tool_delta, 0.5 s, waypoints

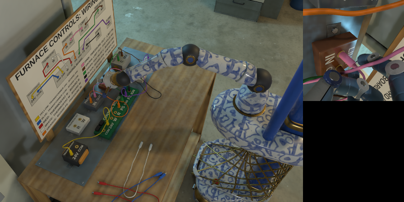R -247 1170 1097, -49 67 55, -45 -74 50, 24, tips 0 29 102, 14 8 146, -13 8 147. Base. Camera 2071, 1 77 63, 100 -1 0

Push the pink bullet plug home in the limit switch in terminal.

R500500500500500500491t500500500i476487486m522486487 B500500500
